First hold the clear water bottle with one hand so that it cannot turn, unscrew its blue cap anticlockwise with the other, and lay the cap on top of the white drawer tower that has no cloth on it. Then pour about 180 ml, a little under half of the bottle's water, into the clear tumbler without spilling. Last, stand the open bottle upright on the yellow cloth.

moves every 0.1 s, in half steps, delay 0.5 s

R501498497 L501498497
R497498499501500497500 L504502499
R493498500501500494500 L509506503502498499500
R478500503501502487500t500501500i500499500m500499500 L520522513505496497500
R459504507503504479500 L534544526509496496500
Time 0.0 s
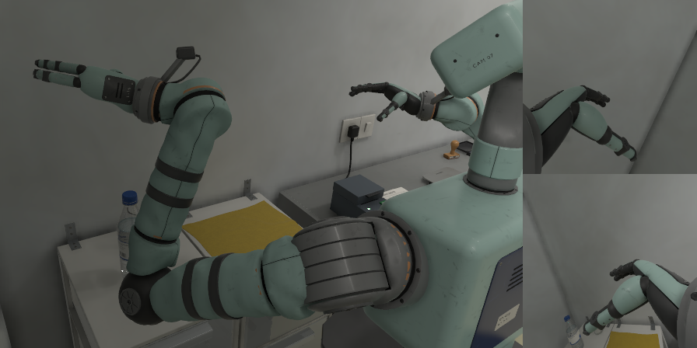C527 R563573483411525461455469584080t513490603i518589604m503590605e676608477 L435547414427511568567532567080t513510603i518411604m503411605e466620380

R447508511505504471500t500504501i500497501m500498500 L540562536511494495500
R443510511506506465500t500502501m500497500 L542574539511494495500
R443510508506506465500 L540580536510496493500
R444510506506506465500t500501500m500499500 L536584534510498493500
R444512503508506464500t500503501 L531586530510498493500
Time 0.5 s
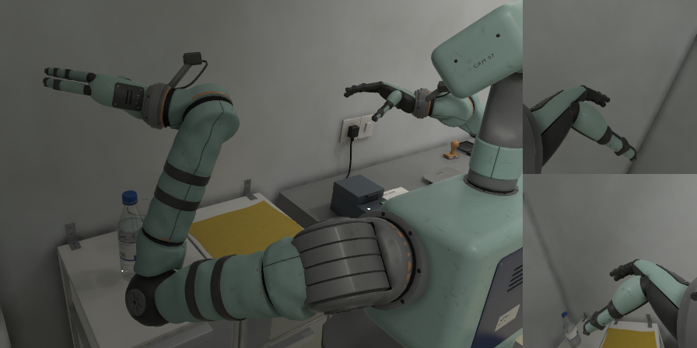C527 R558574484414534462453472584080t513491603i518588605m503589605e671602483 L439553417426510567566528570080t513510603i518411604m503411605e470625382

R445514500508508464500t500508502i500496501m500498500 L527588527508500495500e533542462
R447514496509508466500t500502500i500498500m500497500 L522590526508502495500e522534453
R448514493509508466500t500508501i500496501 L515592523508502495500e516528451
R449516491509508466500t500515501i500491501m500495500 L511592521506504494500e512520452
R450516489509508466500t500499500i500499500m500499500 L509592521506506494500e506514451
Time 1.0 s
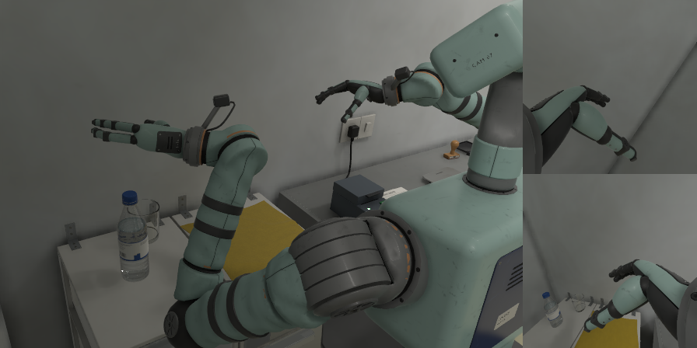C527 R542579487428562469450484585080t513493604i518586605m503587605e653585495 L450576428424507564564517575080t513510603i518411604m503411605e485641381

R450516485510510467500t500506500i500495500m500496500 L508594519506506494500e500506452
R450518482510510467500t500493498i500504498 L505596516504506495500e492502455
R450518478510510467500t500497498i500500499m500496500 L502596513504506495500e488498460
R450518475511512466500t500496499m500498500 L499596513503508493500
R449518469511514469500t500510500i500492501m500494500 L496594512503510493500
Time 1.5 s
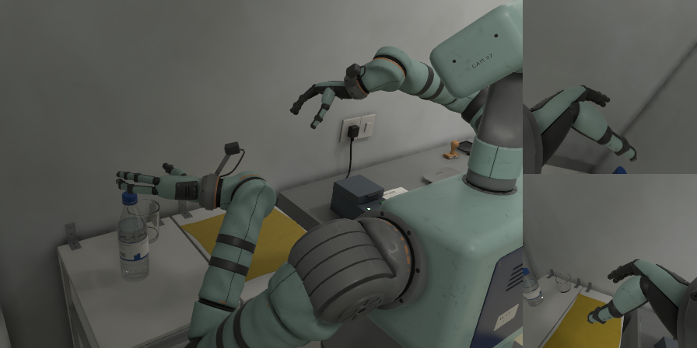C527 R528585486450584479453494588061t513506606i518578607m503582605e629571498 L454602435425506566567509574080t513510603i518411604m503411605e489648367

R450518463511514469500t500503500i500498500m500499500 L494596509503510493500
R450518461509512470500t500512500i500493500m500496500 L493590507501508494500
R454518458509512473500t500498499i500501499m500499500 L494582506501508497500
R465514465509510480500t500502500i500499500m500498500 L496560505501508497500e487490494
R481506479505506490500t500495500i500502500 L499534503
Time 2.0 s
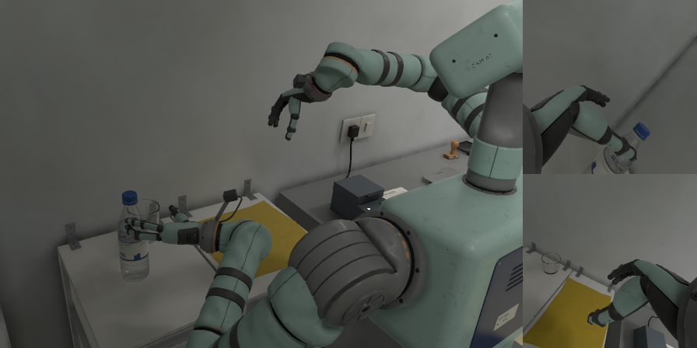C527 R515591481478597492462499592063t513502605i518578606m504578605e602558491 L454630440430506571572503570080t513510603i518411604m503411605e487647356

R493502490502502496500 L503514501501502497500
hold
hold
hold
hold
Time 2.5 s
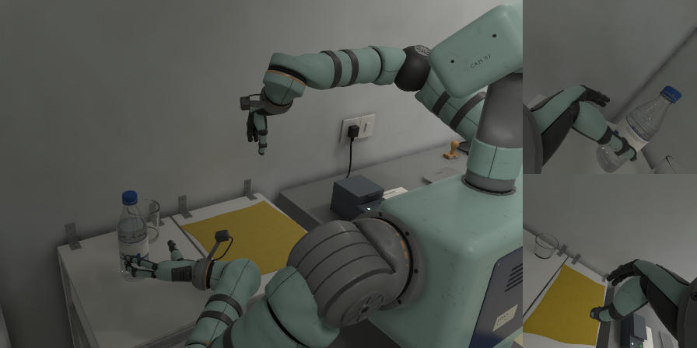C527 R504596472500600500471500596055t513507605i518575606m504574605e582551477 L452650441435507576576500565080t513510603i518411604m503411605e484646353

hold
hold
R506494498 L504492499
hold
hold
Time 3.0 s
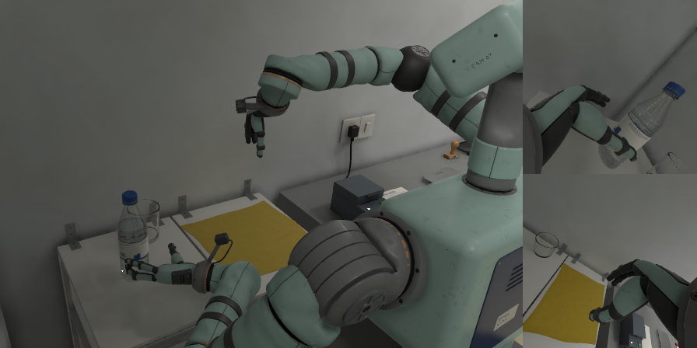C527 R504597472500600500471500596057t513505605i518575606m504574605e581551476 L452651441435507576576500565080t513510603i518411604m503411605e484645353

hold
hold
L498498504500502500500
L491498508500506500500
L480500518500510500500
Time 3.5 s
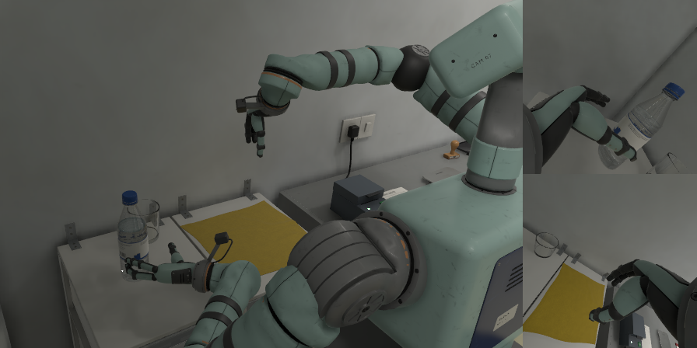C527 R504596472500600500471500596057t513505605i518575606m504574605e581551476 L452650441435508576576500565080t513510603i518411604m503411605e484646353

L468502528501514502500
L463504538501512502500
L461502547500508500500
L465502549
L471500547e489486545
L477498539
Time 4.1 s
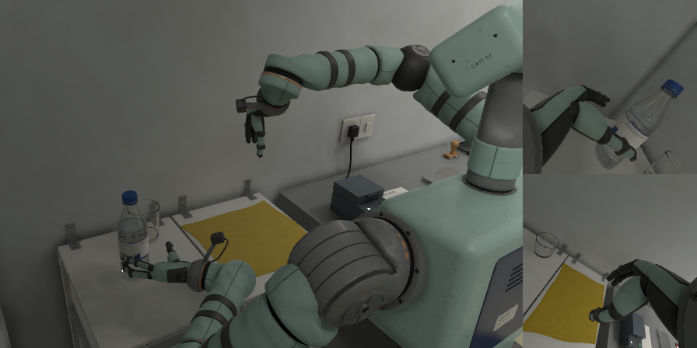C527 R504596471500600500471500596057t513505605i518575606m504574605e581551476 L448651446441507580581500559080t513510603i518411604m503411605e480642354

L484498527
L491496515
L498496508
hold
hold
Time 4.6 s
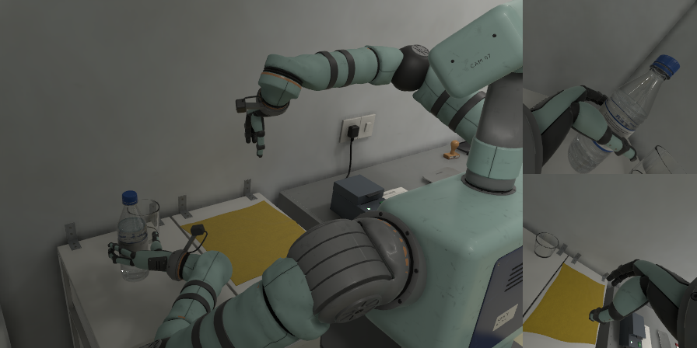C527 R504596472500600500471500596057t513505605i518575606m504574605e581551476 L438652458444507582583500556080t513510603i518411604m503411605e477638365

L503496501t500498501m500503500
Lt500495501m500505500
Lm500505500
Lt500494501m500505500
Lt500494500m500505500
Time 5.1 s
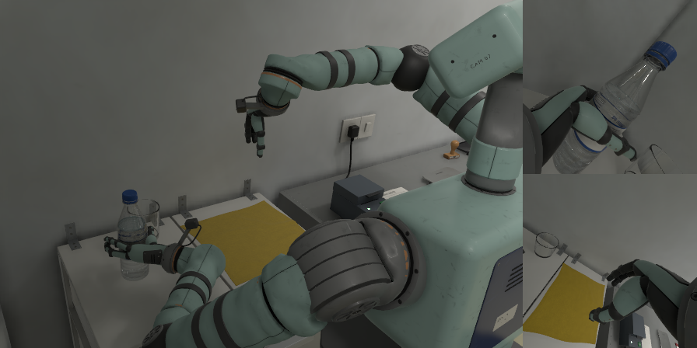C527 R504596471500600500471500596057t513505605i518575606m504574605e581551476 L436652461444507582583500556080t513510603i518411604m503411605e477638367

Lm500505500
Lt500496500m500505500
Lt500496500m500505500
Lt500495500m500505500
Lt500495500m500505500
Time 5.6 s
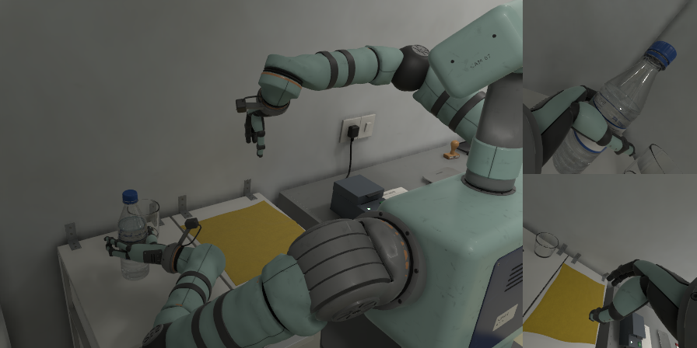C527 R504596472500600500471500596057t513505605i518575606m504574605e581551476 L436652461444507582583500556076t513503605i518411604m503417605e477638368

Lt500495500m500505500
Lt500495500m500505500
Lt499500500m500505500
Lm500505500
Lt500502500m500505500
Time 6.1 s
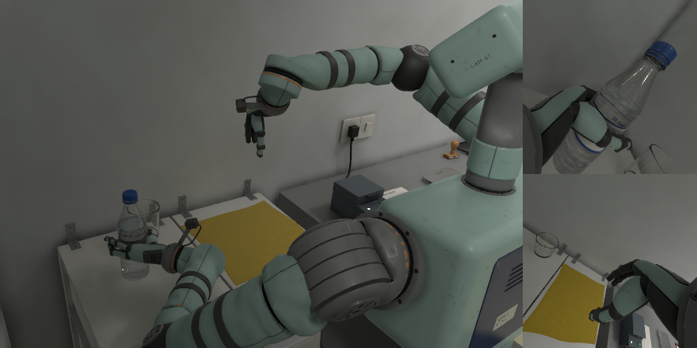C527 R504596472500600500471500596057t513505605i518575606m504574605e581551476 L436652461444507582583500556067t513497605i518411604m504424605e477638367

Lm500505500
Lm500505500
Lt500494500i500504501m500501499
Lt500483499i500511503m500504499
Lt501473497i499517504m500507498
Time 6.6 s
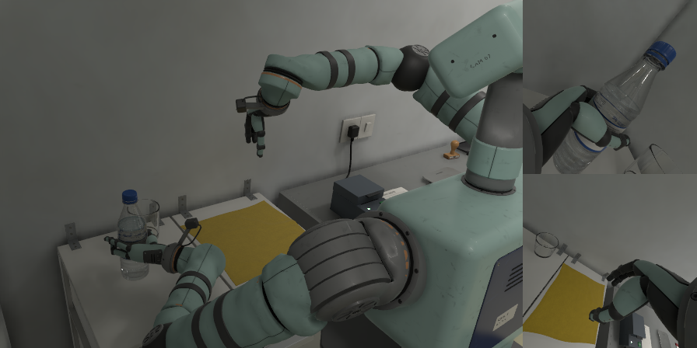C527 R504596472500600500471500596057t513505605i518575606m504574605e581551476 L436652461444507582583500556061t513495605i518410604m504432605e477638367

Lt501475496i499516503m500509498
Lt501475495i499517502m500514497
hold
Li500512501
Li500507500m500512496
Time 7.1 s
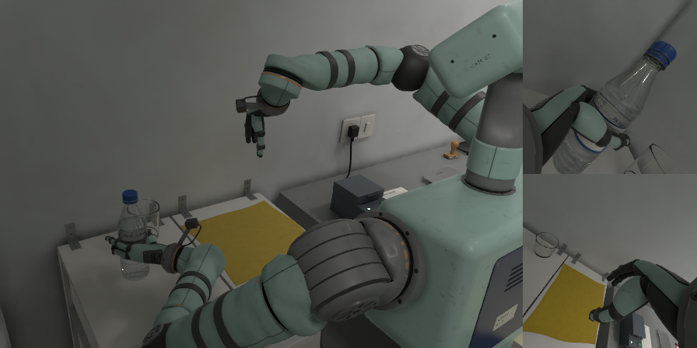C527 R504596472500600500471500596057t513505605i518575606m504574605e581551476 L436652461444507582583500556050t513488604i518417606m504434605e477638368

hold
R503498501500504500500 L502494499
R503500501500508500500i500499500 L502492499
R504502502500516500500t500503500i500498500m500498500 L502484499
R505504504500526500500t500500499i500499500m500499500 L504474499
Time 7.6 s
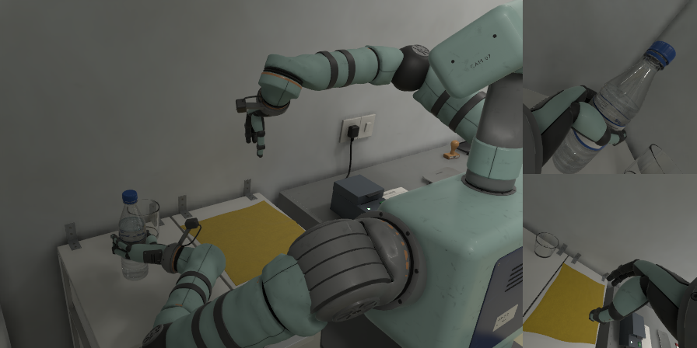C527 R504596472500600500471500596057t513505605i518575606m504574605e581551476 L436652461444507582583500556041t513485604i517427607m503436605e477638367

R505506504500532500500t500504500i500498500m500498500 L517472504
R505508504501534502500t500509500i500494500m500496500 L532472508
R506508506501536502500t500499500i500499500m499500500 L554478517
R504508507500536500500t500498500m500501500 L577486524
R504508507500534500500 L591490529e536520536
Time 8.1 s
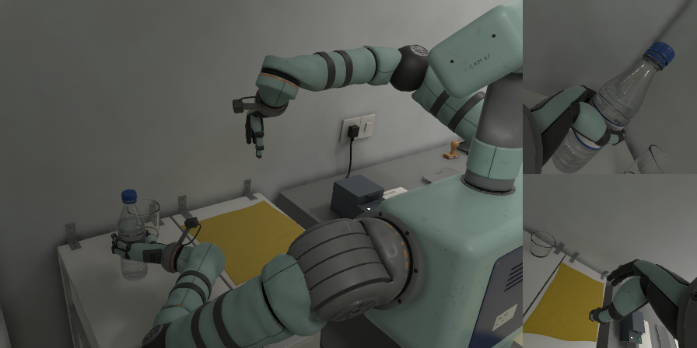C527 R504598472500600500484500599055t513506605i518574606m504573605e579550474 L436650461444507582583500556040t512484604i517427607m503436605e476637367

R505508504500534500500m501500500e475502473 L596492530e541520540
R503508505500536500500m500499500 L596492530
R503508505501534502500m500499500 L598494529
R505510504501532502500i500499500 L598496529500502500500
R505512504500528500500 L597498528
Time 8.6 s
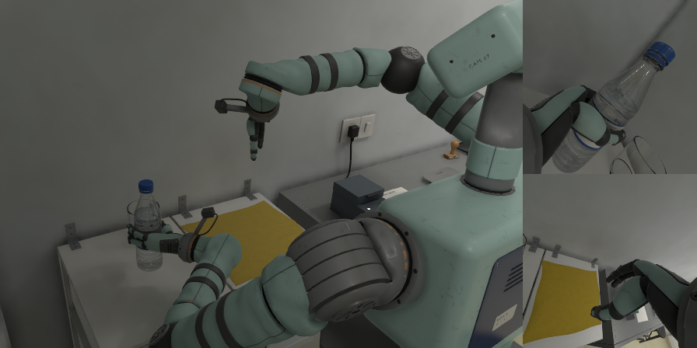C527 R504600474500600500514500599052t513507605i518572606m503572605e573551468 L449647465444507582583500556040t512484604i517427607m503436605e482641373

R504516502500520500500 L597498528e561510542
R503520501500510500500 L597498528e562506543
R504522499500504500500 L591498526e562504541
R504520499 L579498522t503480496i500504501m501513497
R504512499 L555496514
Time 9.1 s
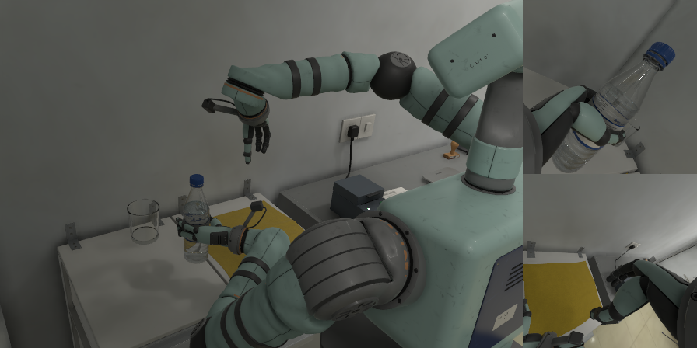C527 R504604476500600500545500589053t513507605i518572606m504572605e567553462 L476646474444507583583500556040t512484604i517427607m503435605e498648384

R503506498 L530496506
L513496501
R501498497
hold
hold
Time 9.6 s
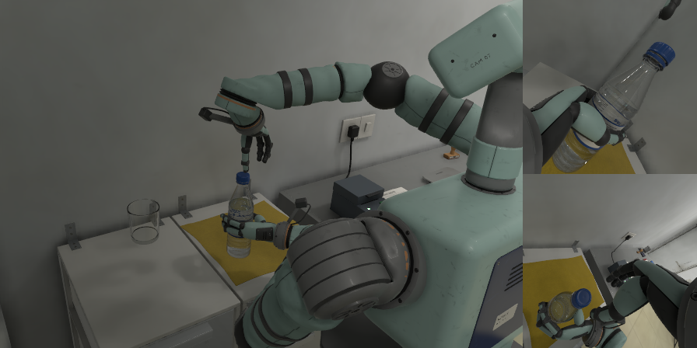C527 R504610476500600500551500586052t513507605i518571606m504572605e566557462 L500647481444507583583500556041t512485604i517425607m503436605e514649393

R504500499i500501500
R504502499t500506500i500497500m500498500
R503508501t500502500i500499500
R502514503t500505500i500497500
R502518503t501515498i500490499m500494499
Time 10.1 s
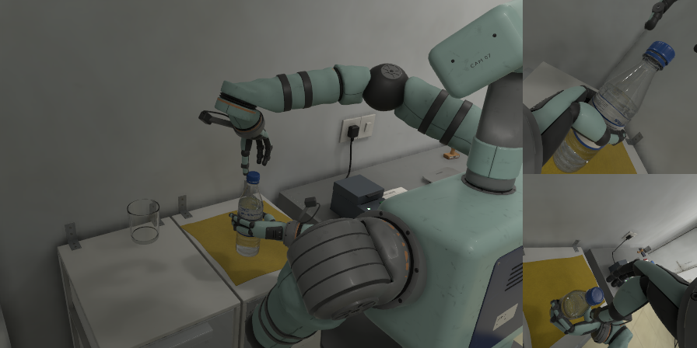C527 R504611476500600500551500586052t513507605i518571606m504572605e566557462 L501647481444507583583500556042t512485604i517425607m503436605e515649393

R503520501t500503500i500496500m500495500
R503514498498500501500t500507499i500495499
R503506498t499495500i500502500
R503500498500500500500
R503498498
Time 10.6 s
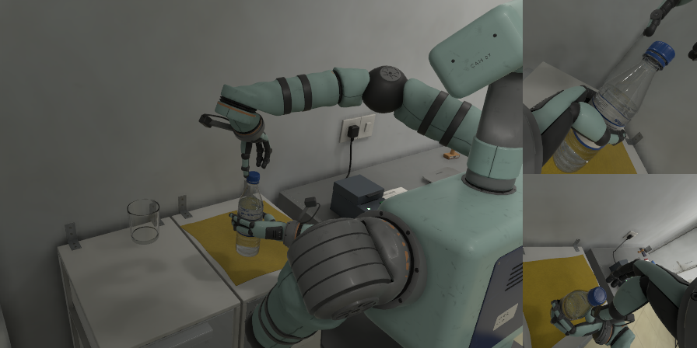C527 R504614477500600500551500586043t513513605i518568605m504569605e565560463 L501647481444507583583500556042t512485604i517425607m503436605e515649393

hold
Rt500502500i500497500m500497500
Rt500505500i500495500m500495500
Rm500495500
Rt500504500i500495500m500495500
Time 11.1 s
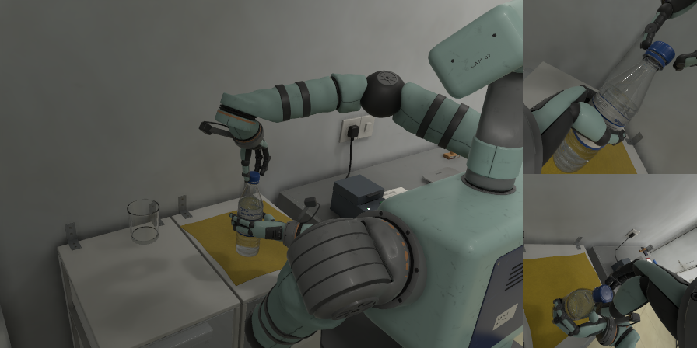C527 R504617477500600499551501586039t513514604i518565605m504565605e565561463 L501647481444507583583500556042t512485604i517425607m503436605e515649393

Rt500503500i500496500m500495500
Rt500503500i500496500m500495500
Rt500501500i500501500m500495500
Rt501505499i500497499m500498499
Rt502519495i500488497m500495498
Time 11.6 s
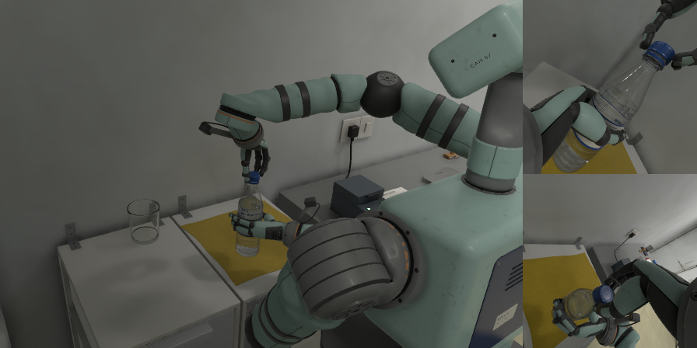C527 R504617477500600499551501586030t513517604i518561605m504560605e565561463 L501647481444507583583500556042t512485604i517425607m503436605e515649393

Rt502525492i499484495m500493496
Rt502523493
Rt502523493i499485496m500491497
Rt502524492i500484495
hold
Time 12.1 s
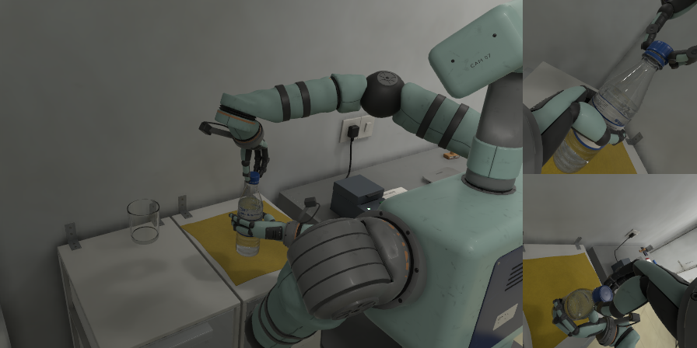C527 R504617477500600499551501586027t513519604i518559605m504557606e565561463 L501647481444507583583500556042t512485604i517425607m503436605e515649393

Rt502525491i499484495m501491497
R503496498500498500500t503526491i498483495
R503496498500490500500i498483494m501490496
R503496498500482500500t503527490i499482494
R503496498500474500500
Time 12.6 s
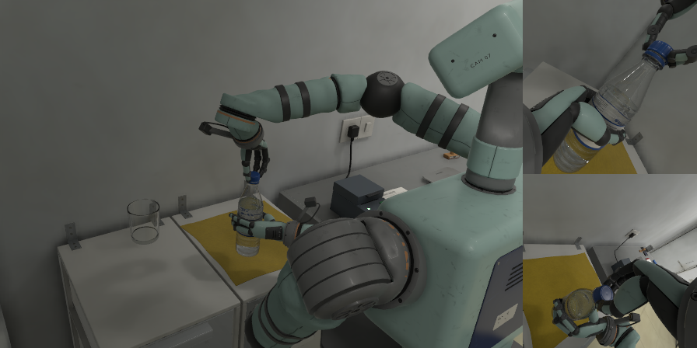C527 R504617477500600499551501586023t513521604i519557605m503556605e565561463 L501647481444507583583500556042t512485604i517425607m503436605e515649393

R503496498498470501500t501528489i499481493
R503496498498466501500t500531487i499479492m501489496 Lt502481497i501506501m500512497
R503496498501464502500t499532487i499478492
R501496497501462502500e524506530
R501496497500458500500t495532486
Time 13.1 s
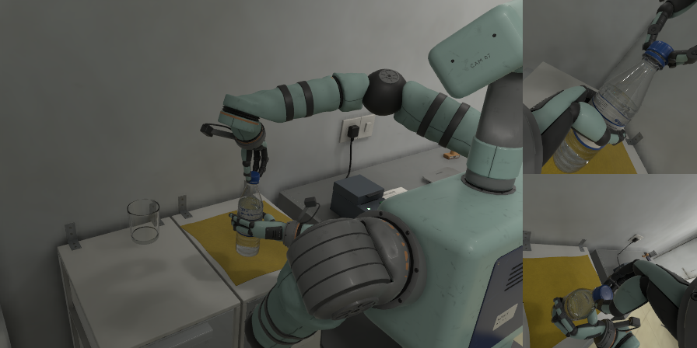C527 R504617477501600499540500592023t515521604i518557605m503556605e567560466 L501647481444507583583500556042t512485604i517425607m503436605e515649393

R503498498500454500500
R503496498498454501500t491531486i500477491m501491496
R503496498498470501500
Rt490530487
hold
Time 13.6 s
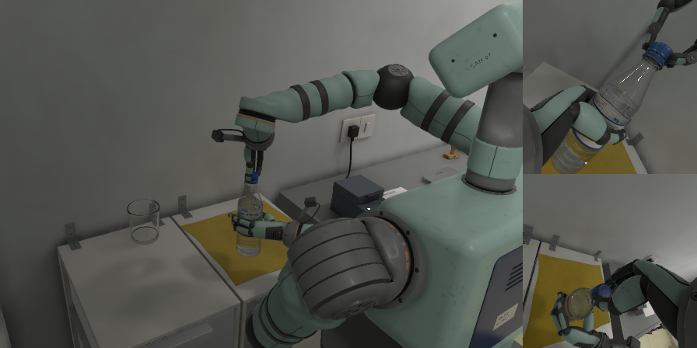C527 R504617477500600500502500600022t521522604i517558605m503554605e574560473 L501647481444507582583499556042t513484604i517423607m503436606e515649393

Rm500487495
R502496496500496500500t504527489i497481493
R502496496500478500500t506523492i497484494m500488495
R503496498498456501500t507520494i498486496m501488496
R504496499498436501500t506519494i499487496m501490496
